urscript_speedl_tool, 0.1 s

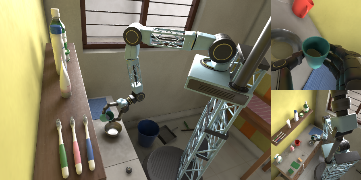R -94 879 892, -76 45 -46, -63 -68 38, 62, tips 0 -45 176, 30 39 178, 0 40 178, -30 36 178. Camera 1787, 7 57 82, 99 -13 0

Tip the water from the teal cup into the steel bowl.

speedl(in_tool([0.010, 0.008, 0.002, -0.06, 0.08, -0.54]), a=5)
rq_move(175)
set_thumb([0.000, 0.000, 0.000])
set_index([0.000, 0.000, 0.000])
set_middle([0.000, 0.000, 0.000])
set_ring([0.000, 0.000, 0.000])
